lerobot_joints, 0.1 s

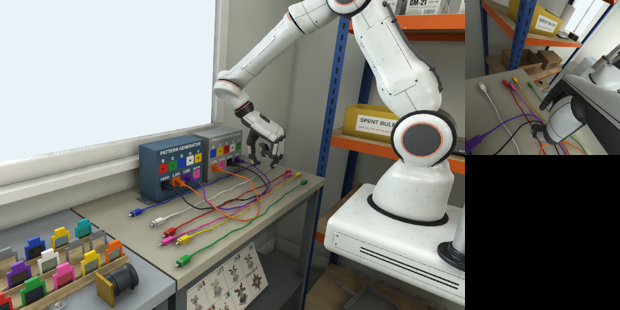R joints -2 28 103 -51 97 137, 509 -97 94, 7 -12 -99, -89 -46 -1, 26, tips 21 31 177, 22 94 178, 9 62 106, -14 57 94, -31 55 84. Torso joints 486. Base. Camera 6 783 427, 56 -77 -30, -79 -60 6
{"j1.pos": -1.5, "j2.pos": 28.3, "j3.pos": 102.6, "j4.pos": -51.3, "j5.pos": 97.4, "j6.pos": 136.6, "grip.pos": 19, "thumb_x.pos": 21.5, "thumb_y.pos": 31.1, "thumb_z.pos": 177.0, "index_x.pos": 21.5, "index_y.pos": 93.7, "index_z.pos": 178.4, "middle_x.pos": 9.2, "middle_y.pos": 62.2, "middle_z.pos": 105.6, "ring_x.pos": -13.8, "ring_y.pos": 57.3, "ring_z.pos": 93.8, "little_x.pos": -30.5, "little_y.pos": 55.3, "little_z.pos": 84.5, "t1.pos": 486.3, "forward.pos": 0.0, "left.pos": 0.0, "turn_left.pos": 0.0}

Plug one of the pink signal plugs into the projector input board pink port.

{"j1.pos": 4.0, "j2.pos": 30.7, "j3.pos": 99.9, "j4.pos": -50.4, "j5.pos": 99.5, "j6.pos": 138.7, "grip.pos": 7, "thumb_x.pos": 21.5, "thumb_y.pos": 43.1, "thumb_z.pos": 177.0, "index_x.pos": 22.5, "index_y.pos": 80.7, "index_z.pos": 178.4, "middle_x.pos": 9.1, "middle_y.pos": 62.3, "middle_z.pos": 105.8, "ring_x.pos": -13.9, "ring_y.pos": 57.3, "ring_z.pos": 93.9, "little_x.pos": -30.4, "little_y.pos": 55.4, "little_z.pos": 84.1, "t1.pos": 486.3, "forward.pos": 0.0, "left.pos": 0.0, "turn_left.pos": 0.0}
